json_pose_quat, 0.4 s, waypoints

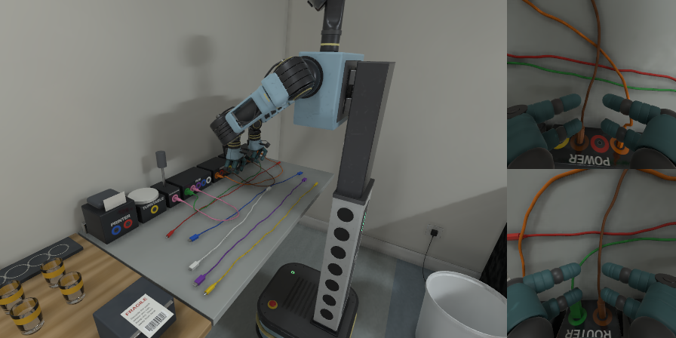R 426 -187 37, -8 -8 -99, 12 99 -9, 23, tips 19 -20 109, 19 19 109, -19 19 109, -19 -20 109. L 431 5 41, -7 0 -100, -11 99 0, 23, tips 19 20 109, 19 -20 109, -19 -20 109, -19 20 109. Base. Camera -230 947 566, 47 -79 -40, -85 -52 2
{"right": {"position": [0.426, -0.187, 0.037], "rotation": [0.037, -0.062, -0.996, 0.044], "gripper": 0.023, "thumb": [0.019, -0.020, 0.109], "index": [0.019, 0.019, 0.109], "middle": [-0.019, 0.019, 0.109], "ring": [-0.019, -0.020, 0.109]}, "left": {"position": [0.431, 0.005, 0.041], "rotation": [0.033, 0.054, -0.998, 0.000], "gripper": 0.023, "thumb": [0.019, 0.020, 0.109], "index": [0.019, -0.020, 0.109], "middle": [-0.019, -0.020, 0.109], "ring": [-0.019, 0.020, 0.109]}, "base": [0.000, 0.000, 0.000]}

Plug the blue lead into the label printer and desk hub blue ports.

{"right": {"position": [0.344, -0.223, 0.054], "rotation": [0.045, -0.322, -0.946, 0.018], "gripper": 0.024, "index": [0.019, 0.020, 0.109], "middle": [-0.019, 0.020, 0.109]}, "left": {"position": [0.385, 0.087, 0.054], "rotation": [0.033, 0.262, -0.964, 0.011], "gripper": 0.024, "ring": [-0.019, 0.021, 0.109]}}
